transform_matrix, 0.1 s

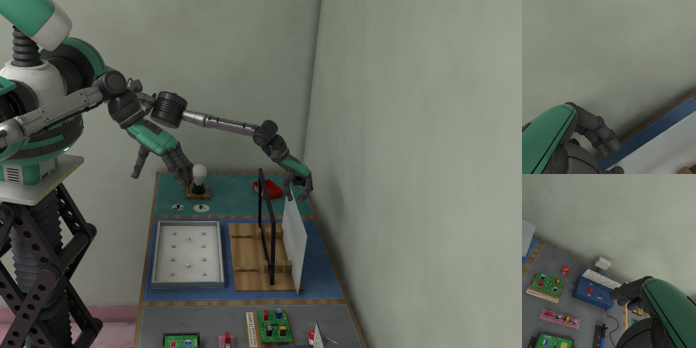R 424 -221 471, 0 0 -100, 100 0 0, 96, tips 15 -12 123, 21 106 124, 4 106 125, -13 107 122, -28 104 102. L 690 219 238, 0 -1 -100, -96 -27 0, 15, tips 15 -32 124, 24 -62 125, 6 -62 125, -10 -40 66, -21 -39 60. Base. Camera 779 -1264 1015, -12 89 -43, 98 17 7
right matrix: 0.000 1.000 -0.002 0.424 1.000 0.000 -0.001 -0.221 -0.001 -0.002 -1.000 0.471; gripper: 0.096; thumb: 0.015 -0.012 0.123; index: 0.021 0.106 0.124; middle: 0.004 0.106 0.125; ring: -0.013 0.107 0.122; little: -0.028 0.104 0.102
left matrix: 0.271 -0.963 -0.001 0.690 -0.963 -0.271 -0.013 0.219 0.012 0.005 -1.000 0.238; gripper: 0.015; thumb: 0.015 -0.032 0.124; index: 0.024 -0.062 0.125; middle: 0.006 -0.062 0.125; ring: -0.010 -0.040 0.066; little: -0.021 -0.039 0.060
base: 0.000 0.000 0.000

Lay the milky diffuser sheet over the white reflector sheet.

right matrix: 0.000 1.000 -0.002 0.423 1.000 0.000 -0.002 -0.221 -0.002 -0.002 -1.000 0.471
left matrix: 0.271 -0.963 -0.001 0.692 -0.962 -0.271 -0.012 0.223 0.011 0.005 -1.000 0.229; gripper: 0.016; thumb: 0.015 -0.031 0.124; index: 0.023 -0.062 0.125; middle: 0.006 -0.062 0.126; ring: -0.010 -0.040 0.067
